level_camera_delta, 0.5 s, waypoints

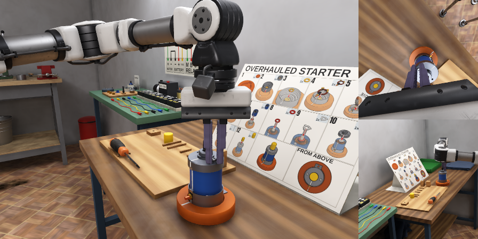R 60 175 411, 1 100 -1, -100 1 9, 8. Camera 298, 0 25 97, 100 2 0

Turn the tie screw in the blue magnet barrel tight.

R505500502499392501515
